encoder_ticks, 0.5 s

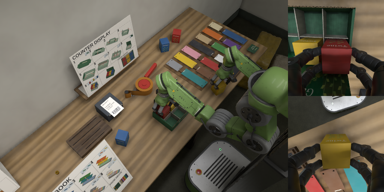R joints -10 -31 41 99 125 141 60, 358 -150 78, 0 -1 -100, 25 97 -1, 55, tips 18 -36 146, 18 35 146, -18 36 146, -18 -35 146. L joints 6 -25 72 56 48 -129 -44, 462 229 104, 0 -3 -100, -9 99 -3, 50, tips 18 33 146, 18 -32 146, -18 -32 146, -18 33 146. Torso joints 779. Base. Camera 25 765 1272, 40 -37 -84, -68 -73 -1
1934,1701,2515,3175,3468,3653,2725,55,18,-36,146,18,35,146,-18,36,146,-18,-35,146,2116,1765,2866,2682,2598,580,1550,50,18,33,146,18,-32,146,-18,-32,146,-18,33,146,779,0,0,2048

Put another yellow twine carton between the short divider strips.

1934,1702,2514,3175,3469,3651,2726,35,18,-20,144,18,12,142,-18,14,142,-18,-14,142,2153,1776,2819,2683,2609,636,1485,35,18,23,144,18,-17,143,-18,-18,143,-18,18,143,779,0,0,2048
